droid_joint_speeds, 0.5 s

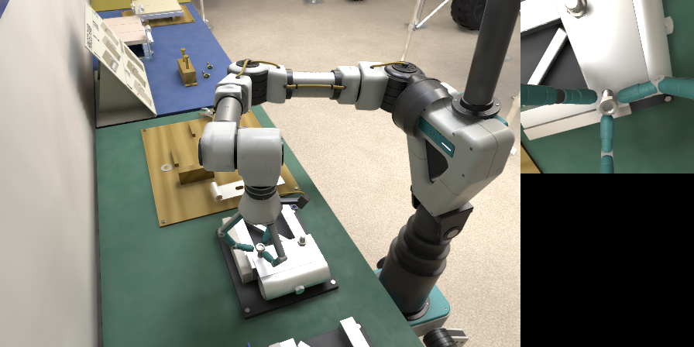R joints 103 19 -81 92 -88 99 -152, 519 45 57, 0 0 -100, 70 72 0, 25, tips 0 -19 167, 17 9 168, -17 10 168. Torso joints 212. Base. Camera 658 509 730, -21 -72 -66, -96 28 0

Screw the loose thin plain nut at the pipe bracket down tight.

[0.04, 0.00, -0.04, 0.00, 0.03, -0.04, 1.40, 0.99, 0.000, 0.009, 0.000, -0.012, -0.008, 0.000, 0.007, -0.004, -0.002, -0.001, 0.000, 0.000, 0.000]
